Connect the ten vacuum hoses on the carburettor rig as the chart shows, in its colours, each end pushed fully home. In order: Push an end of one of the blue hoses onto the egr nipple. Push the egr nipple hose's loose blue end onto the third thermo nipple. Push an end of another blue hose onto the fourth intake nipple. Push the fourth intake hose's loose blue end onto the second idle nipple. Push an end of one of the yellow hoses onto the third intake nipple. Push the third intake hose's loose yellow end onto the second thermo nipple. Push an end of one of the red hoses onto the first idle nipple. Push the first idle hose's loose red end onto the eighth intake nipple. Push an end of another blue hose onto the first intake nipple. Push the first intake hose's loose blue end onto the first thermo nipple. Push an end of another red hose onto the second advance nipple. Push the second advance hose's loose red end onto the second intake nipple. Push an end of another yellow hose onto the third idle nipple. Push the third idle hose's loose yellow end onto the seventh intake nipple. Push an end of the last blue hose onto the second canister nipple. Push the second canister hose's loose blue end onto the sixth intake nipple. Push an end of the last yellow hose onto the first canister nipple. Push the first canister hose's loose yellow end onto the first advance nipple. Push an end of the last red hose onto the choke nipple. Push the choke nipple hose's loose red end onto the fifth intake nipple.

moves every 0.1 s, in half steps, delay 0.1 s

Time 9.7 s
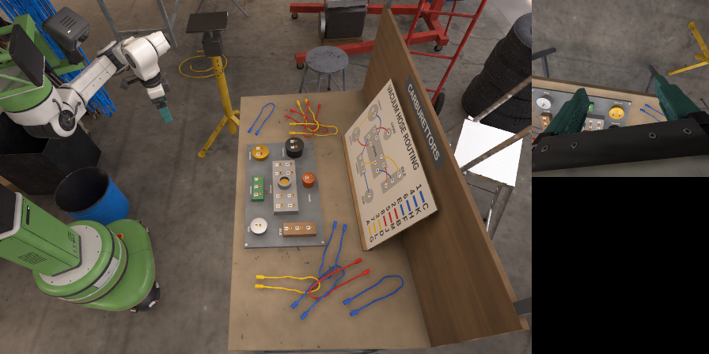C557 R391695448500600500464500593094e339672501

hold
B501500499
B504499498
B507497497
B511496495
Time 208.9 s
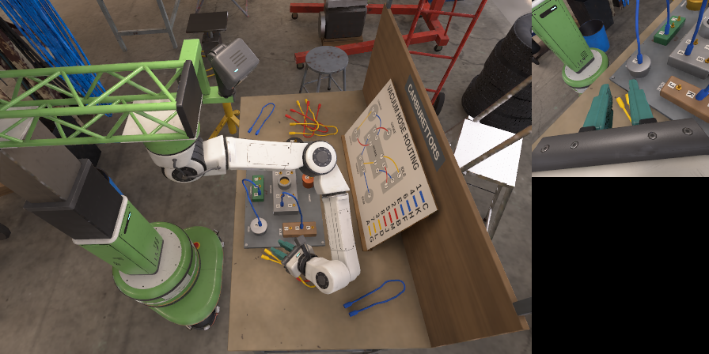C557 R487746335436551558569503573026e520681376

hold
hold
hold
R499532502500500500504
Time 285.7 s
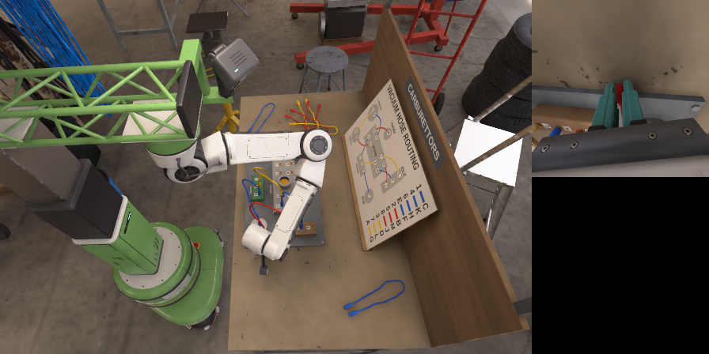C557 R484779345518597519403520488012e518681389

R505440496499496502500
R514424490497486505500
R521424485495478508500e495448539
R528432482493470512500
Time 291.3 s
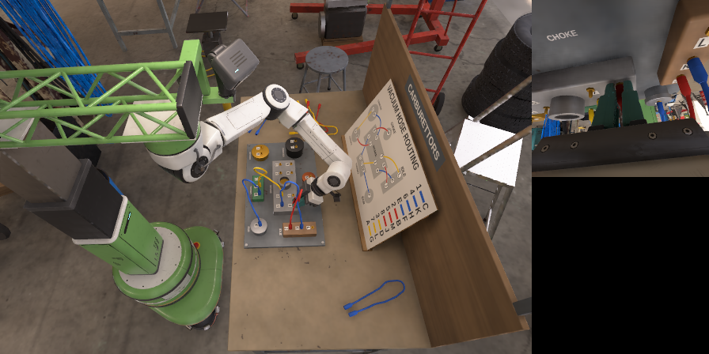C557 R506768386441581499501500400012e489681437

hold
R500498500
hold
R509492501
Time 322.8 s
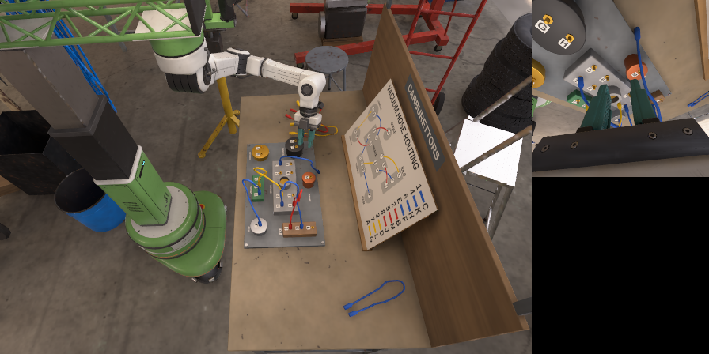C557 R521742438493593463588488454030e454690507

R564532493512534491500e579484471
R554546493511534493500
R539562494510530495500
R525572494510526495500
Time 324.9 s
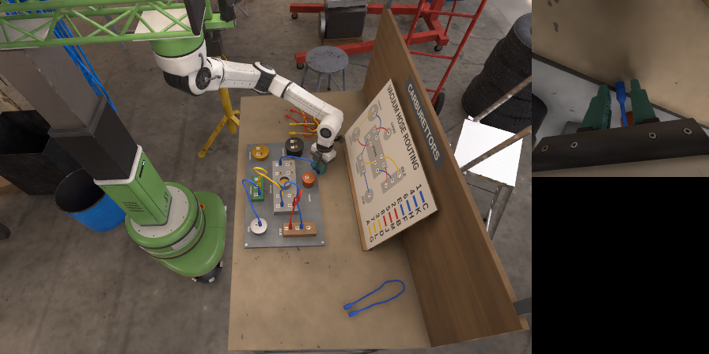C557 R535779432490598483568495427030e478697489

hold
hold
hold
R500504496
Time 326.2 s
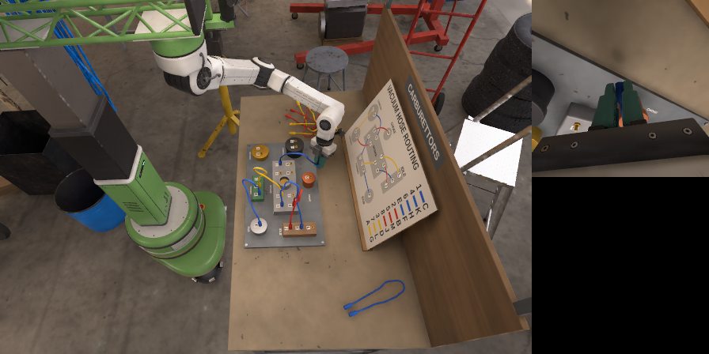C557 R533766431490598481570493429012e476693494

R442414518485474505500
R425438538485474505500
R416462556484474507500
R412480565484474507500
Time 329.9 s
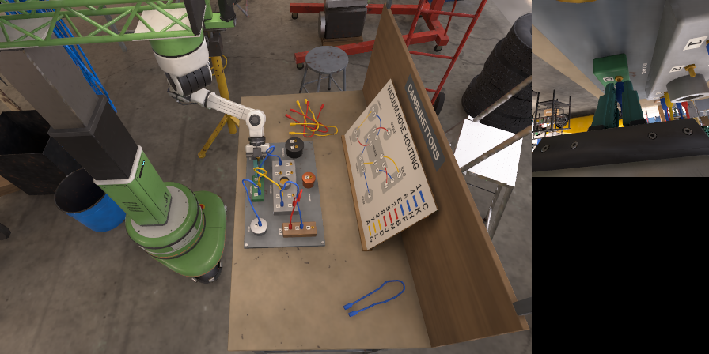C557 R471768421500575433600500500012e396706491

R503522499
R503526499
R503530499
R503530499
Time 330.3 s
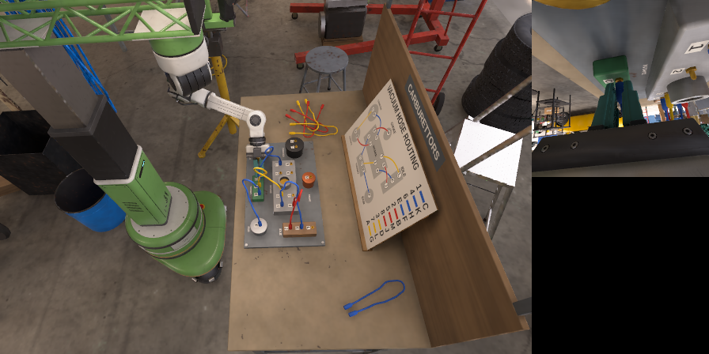C557 R471769421500573432600500500012e396706490

R503526499
R502510501
R502500501
R503498499
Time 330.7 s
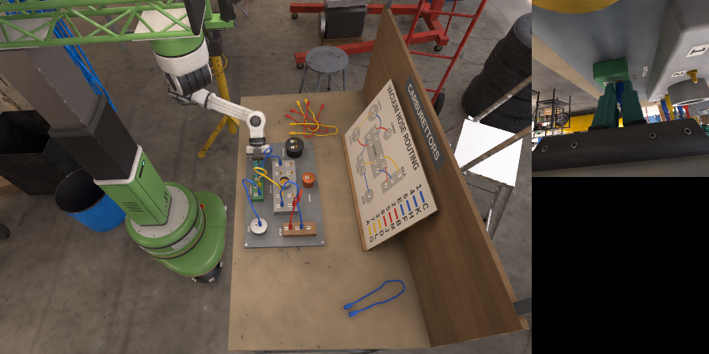C557 R471770421500574433600500500012e397706490

hold
hold
hold
R500500500500500500500
hold
hold
hold
R500500500500500500514
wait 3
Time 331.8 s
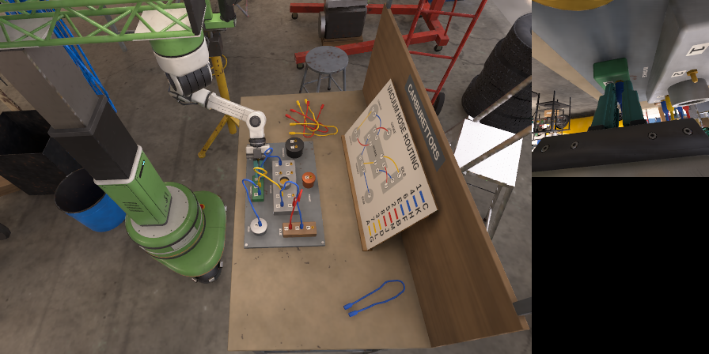C557 R471770421500575434600500500012e397706491

hold
hold
hold
hold
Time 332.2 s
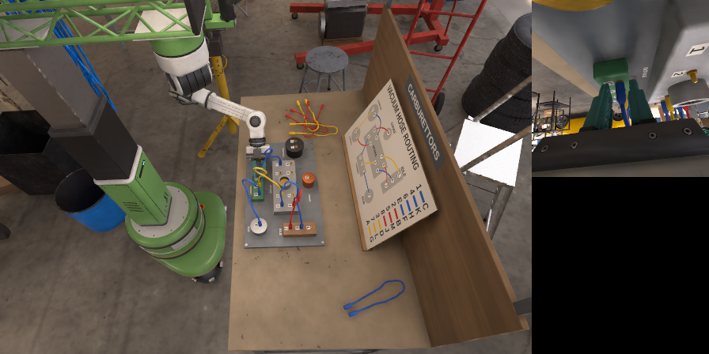C557 R471770421500575434600500500026e397706491

R500492504
R500470514498500499500
R500448526500500500504
R505430534502498501500
R509420539507498507500e509472531
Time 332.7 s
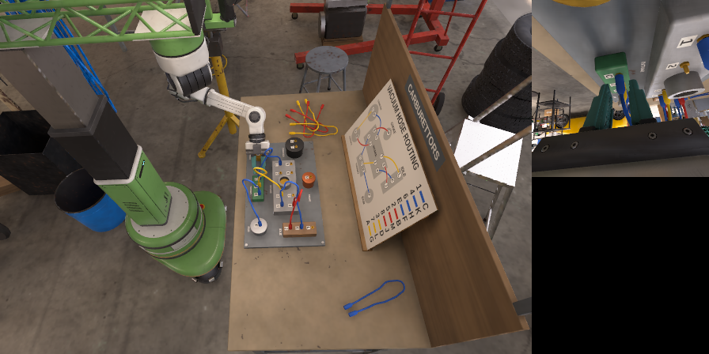C557 R471764424500575434600500500026e396703493

R513418539517494515500
R520430543524492522500
R529450556527490524500
R537468565527490524500
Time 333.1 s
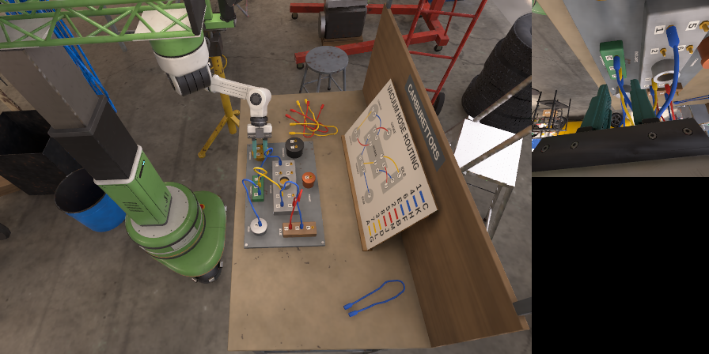C557 R474748433495582443599509505030e402697502

R541480570528490522500
R543488574528488522500
R544494577529488521500
R544498577532488520500
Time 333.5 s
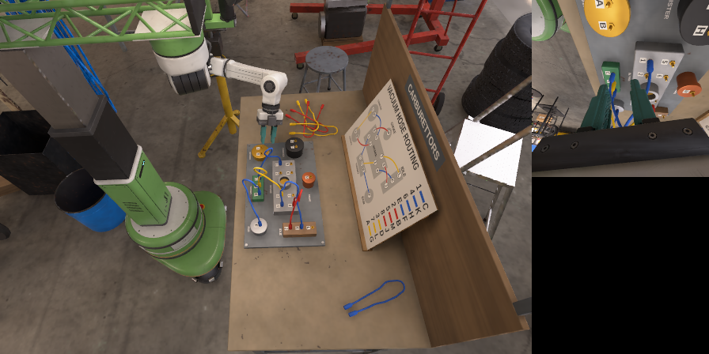C557 R482742447484590460596524516030e419690511

R545498575532488520500
R543498574531488519500
R542498576532488517500
R544500577533488516500
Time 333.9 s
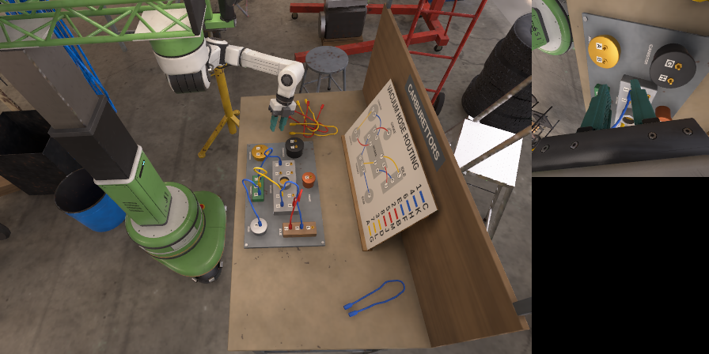C557 R493742466472594481588533533030e439680516

R544500577533488516500e575448509
R542500576533488516500e577436508
R544500577534488514500e575444500
R544500577535490512500
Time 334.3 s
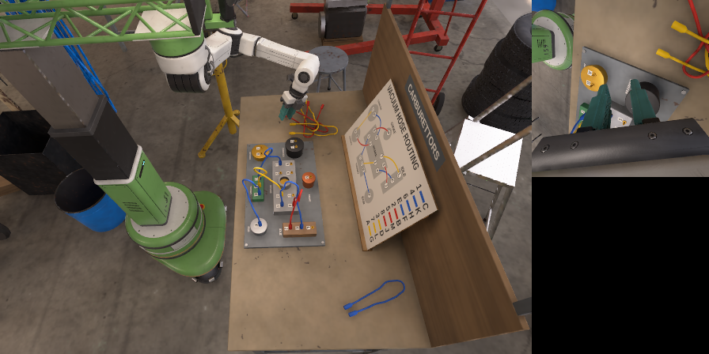C557 R501742480463593498582534547030e450671517

R542502576536490513500e572462486
R543506574535490512500e577454482
R545508575536490511500
R543514574537490509500
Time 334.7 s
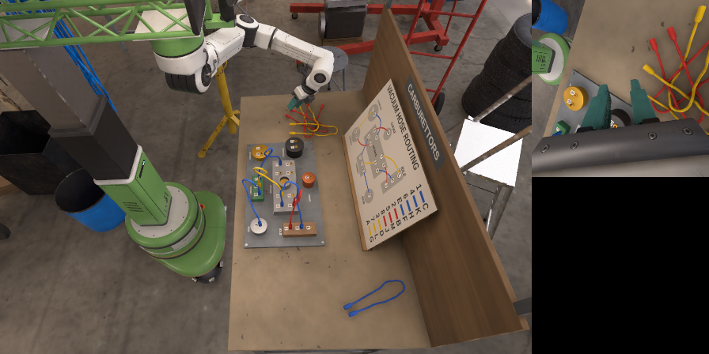C557 R510743496453587518574528561030e466662514

R539526569537490509500
R535542562537490509500
R526558549537492509500
R516568538535494508500
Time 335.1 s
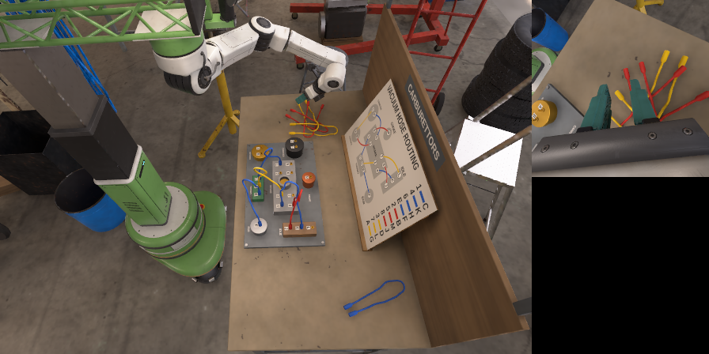C557 R519748511446576535567515572030e481664506

R505574534530494505500
R494572532522496502500
R483564527512500503500
R478546520
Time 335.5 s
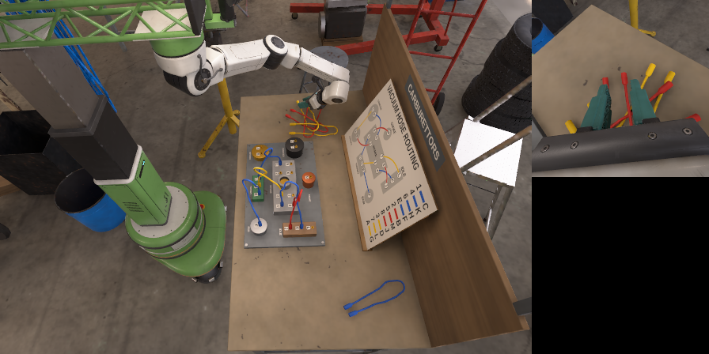C557 R521762519440564548563501577030e490675494

R486524510
hold
hold
hold
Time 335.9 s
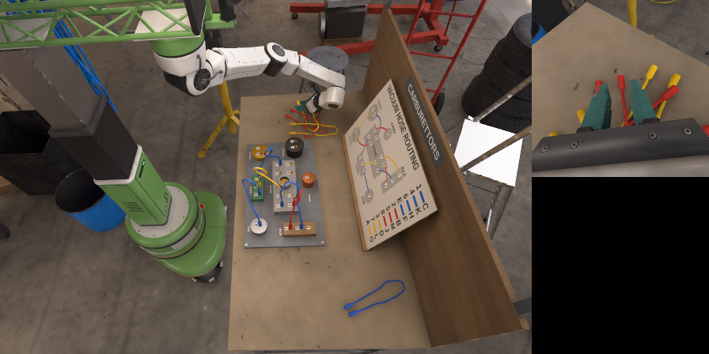C557 R519768521440563549564501577030e489679492

R484516511495498492500
R466532524491498485500
R461540528490500486500
R470538521494500491500
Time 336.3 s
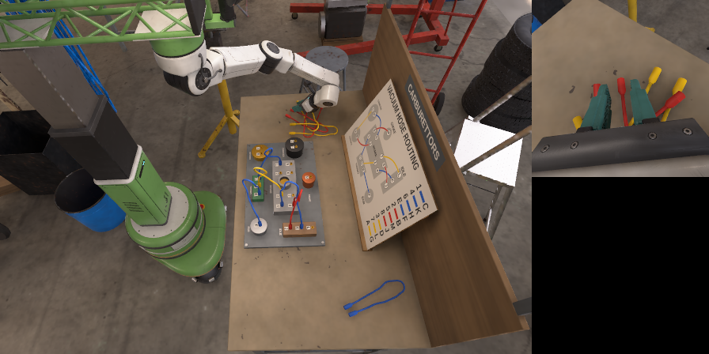C557 R514773525444569546563500578030e484680496

R480534513496500495500
R488526509
R495516504
hold
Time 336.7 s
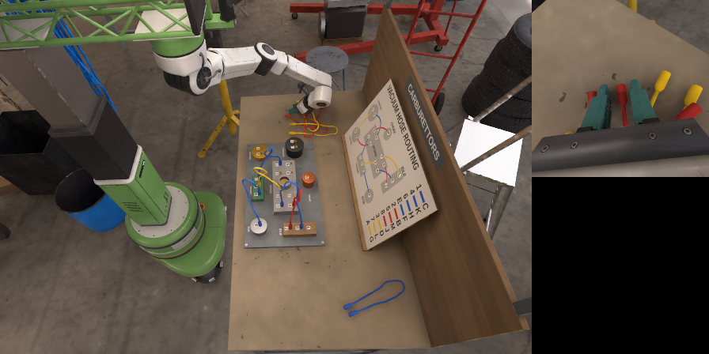C557 R510779527446572544563500577030e480683498

hold
R500498500500500500470
hold
hold
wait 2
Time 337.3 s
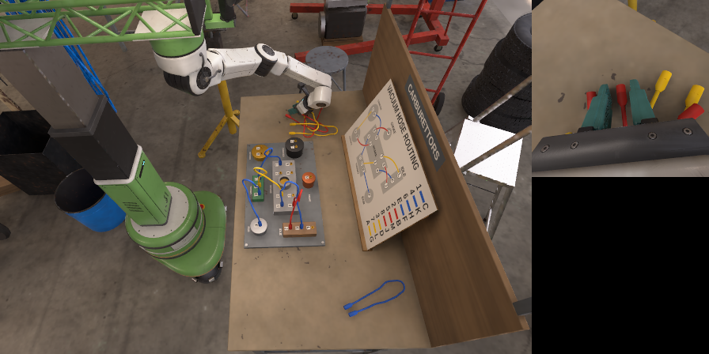C557 R510780528446572544563500577024e480683498

hold
hold
hold
R501498498
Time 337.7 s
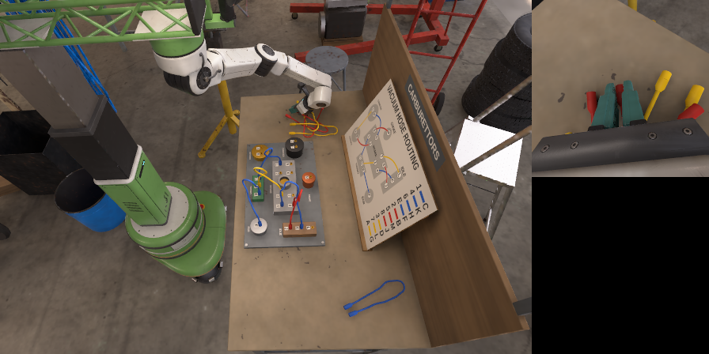C557 R510780528446572544563500577012e480683498

R502490497
R505480496
R505466496498500496500
R509456494494500494500e485462531
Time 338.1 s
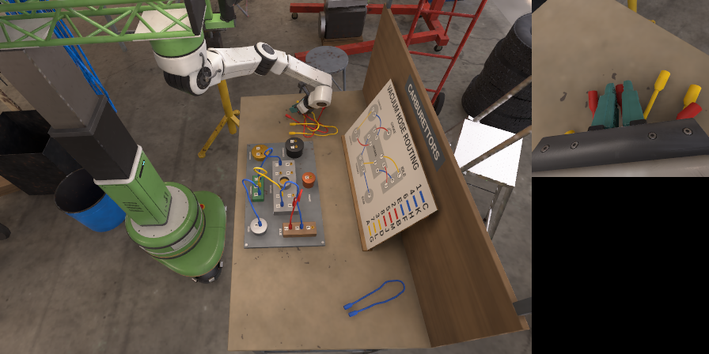C557 R511778527446572545563500577012e479682499

R512444491492500490500
R515434488490498489500
R516422486486498484500
R519416484486500482500
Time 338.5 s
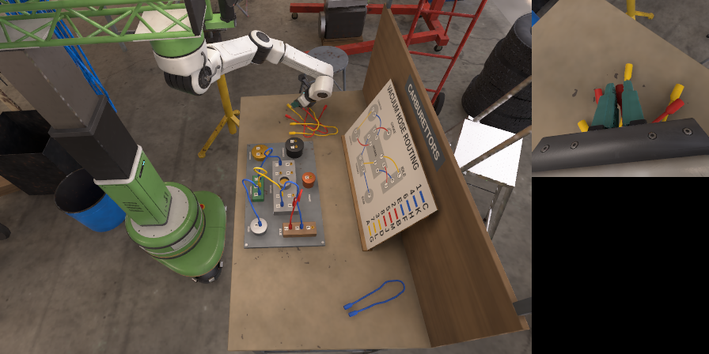C557 R514765525452578540563500578012e473670509

R519414484482500479500e454444540
R519416484480500478500e452444536
R519416488480500476500
R516420486480500476500
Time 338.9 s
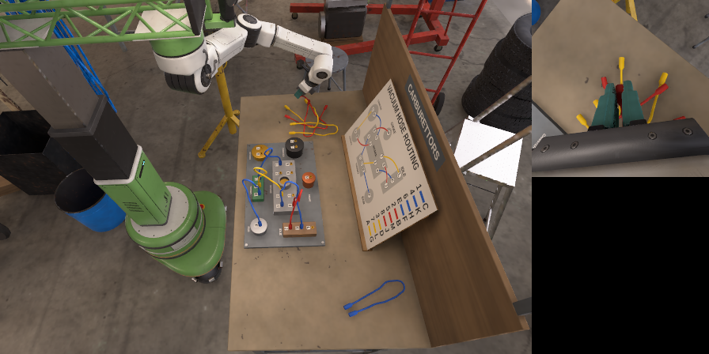C557 R517749522463588531563500577012e465661515

R515422488482498477500
R514422490484498481500e450494516
R514424490486500484500e458502511
R511426490488500485500e469496509
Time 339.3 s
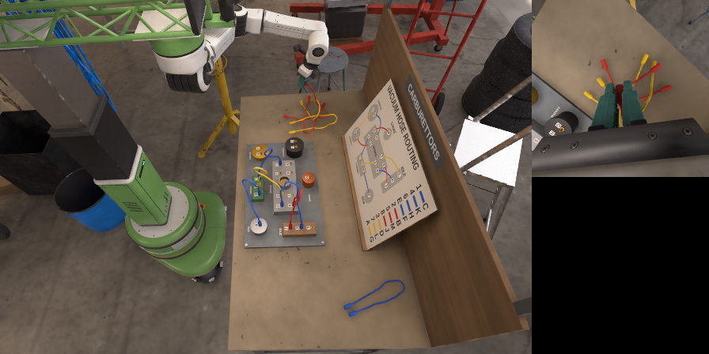C557 R521732519478596518563499578012e454656520

R510426492490500489500e480492506
R510424492493500493500e486496503
R510426492496500495500e497498501
R507426493e506500499
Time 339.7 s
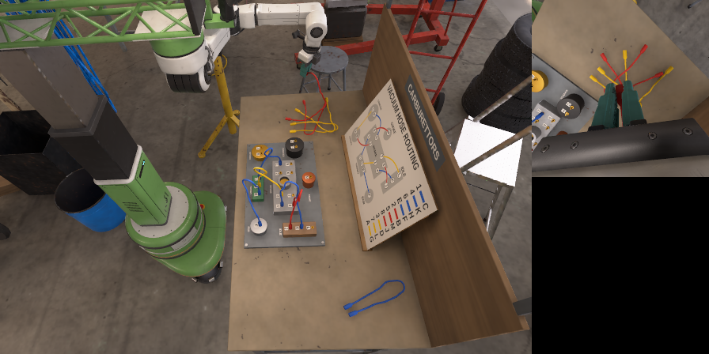C557 R523716517486598511563500578012e449655521

R506434494e511502497
R506442494e513492499
R505450496e513492499
R504458498e511500497
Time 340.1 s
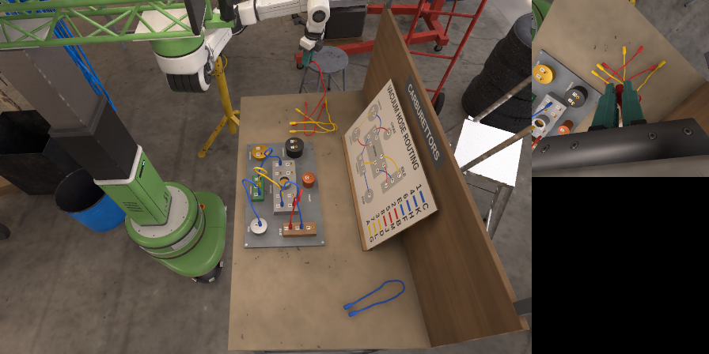C557 R524702516487599511563500578012e451654521

R504470498e509506496
R502478497e506498499
hold
R500496500
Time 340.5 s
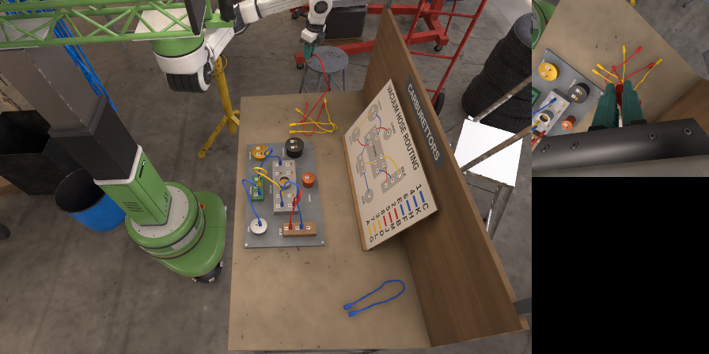C557 R525695516487599511563500578012e452654521

hold
hold
R503488495493506493500
R507476493484512488500
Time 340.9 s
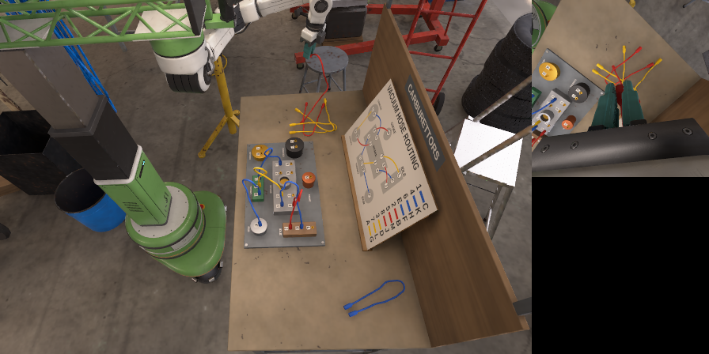C557 R525695516487599511563500578012e453654521

R507470493481516486500
R510472492481516486500e483496504
R509468489477518483500e485490505
R509464489476518482500e481494504
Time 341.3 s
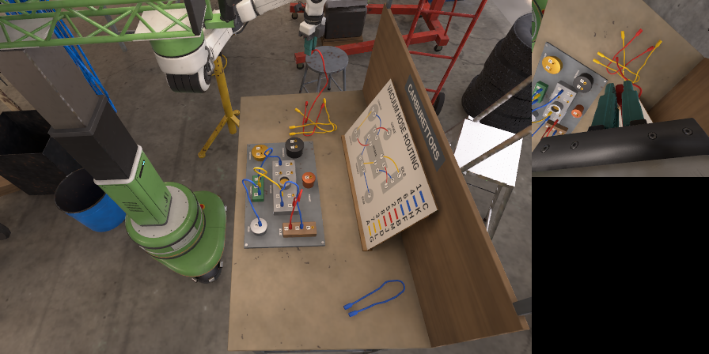C557 R527689514497600499571503571012e450654521

R506466487473520483500e486500503
R502468485475524484500e483494504
R499474483476524485500e481492504
R494478480478526486500e481490504
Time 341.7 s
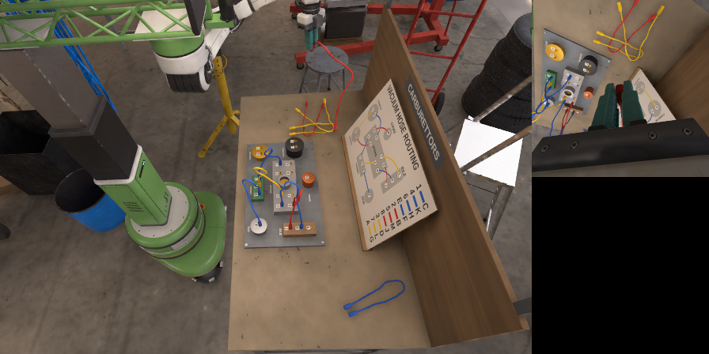C557 R528682511507598480581506558012e446653522

R489484476480528487500e479496503
R483488475480528490500e479494503
R477492472480530490500e482500503
R476498471482532491500e483508501
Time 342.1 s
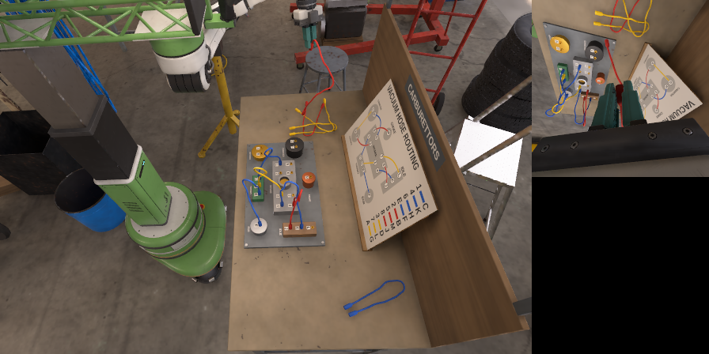C557 R526679507511593464591505540012e442651523

R474500470484532492500e486510500
R472502469483532494500e486506500
R470504469484532495500e490504501
R469508471489534495500e490500501
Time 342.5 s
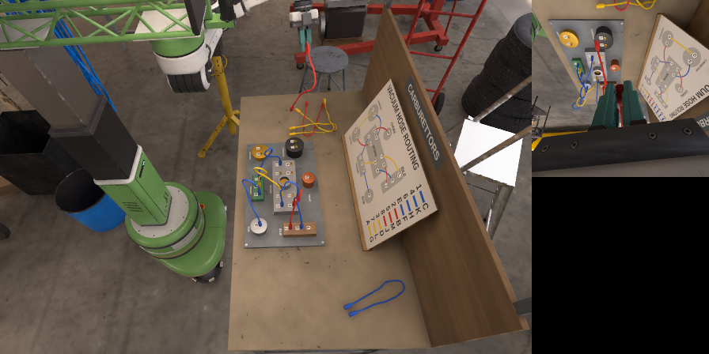C557 R521679500506587451599503517012e439652523

R469512471490536496500e490496501
R468516473492536497500e494492501
R468520473494536499500e494488501
R468522473496536500500e494484501
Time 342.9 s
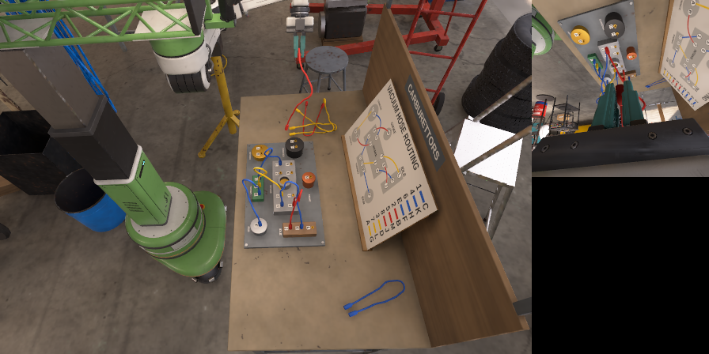C557 R514681494495583444600500491012e437652524

R465526476497536501500e502490501
R464528475499536502500e503504499
R465528476500536500500e504496500
R465528476500538500500e507498500
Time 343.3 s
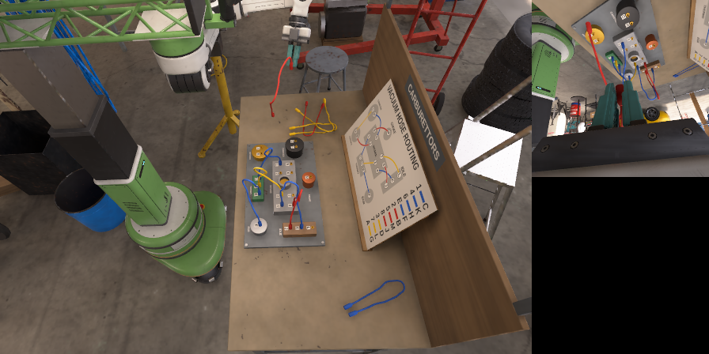C557 R506688488478582447593500462012e437650524

R465528476500538500500e506508499
R465528476500536500500e508512498
R469526478500534500500e508510498
R474522481500530500500e508510498
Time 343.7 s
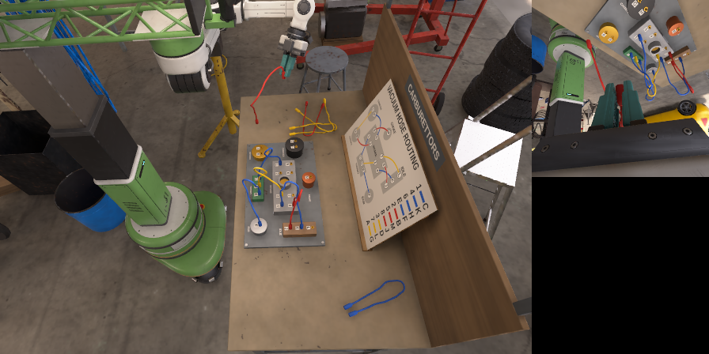C557 R499693484466582453581500441012e437651524

R479518485500524500500e508508498
R481516488500520500500e506506499
R486510492500514500500
R490506494500510500500
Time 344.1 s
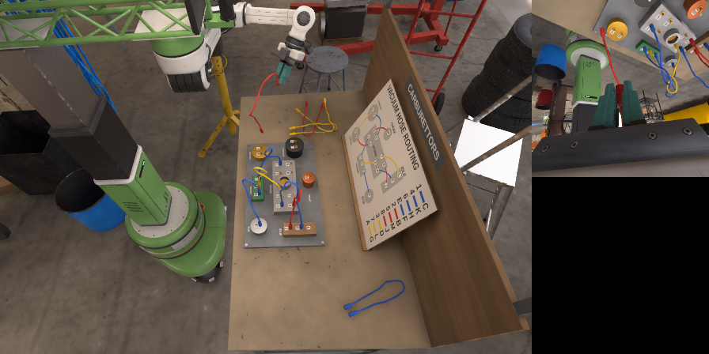C557 R494697481458582461568500427012e439653523

R495504497
hold
hold
R500498500
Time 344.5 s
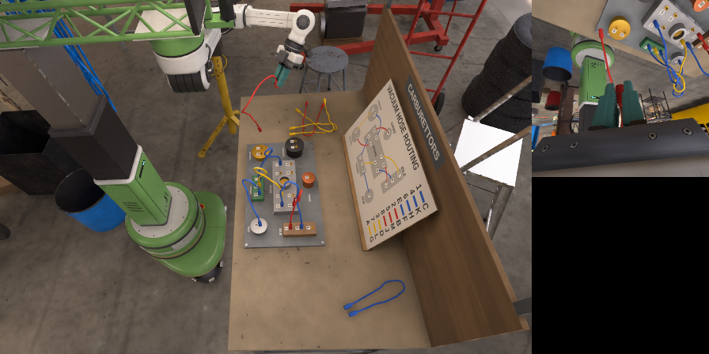C557 R493699480457582463565500424012e439653523

hold
hold
hold
hold
